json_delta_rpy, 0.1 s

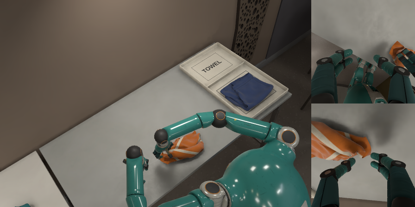R 479 212 898, 16 -12 -98, 2 99 -12, 35, tips 0 -27 146, 12 26 147, -12 26 147. L 406 386 960, 0 -10 -99, 57 -82 8, 49, tips 0 34 145, 12 -33 147, -12 -33 147. Base. Camera -257 657 2367, 55 -32 -77, -57 -82 -7

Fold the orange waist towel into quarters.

{"right": {"position": {"x": -0.6, "y": 0.0, "z": 1.0}, "rotation": {"roll": 0.1, "pitch": -0.1, "yaw": 0.2}, "grip": 0.31}}
